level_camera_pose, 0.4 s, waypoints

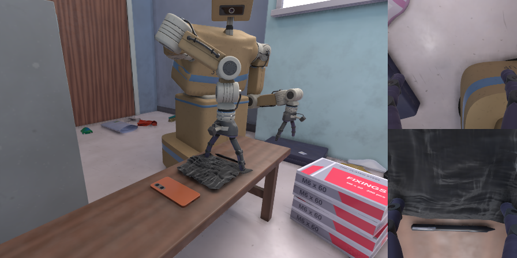R 106 313 648, 0 100 -1, -73 1 68, 126, tips 0 -74 146, 0 75 147. L 519 374 1084, -3 100 5, -85 0 -53, 126, tips 0 75 146, 0 -74 147. Camera 646, 0 29 96, 100 -1 0
R526578412500600499427501568126t500500500i500500500 L630594521497600505415500447126t500500500i500500500

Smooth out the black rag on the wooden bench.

R527579412500600500427500568126t500498500i500505499
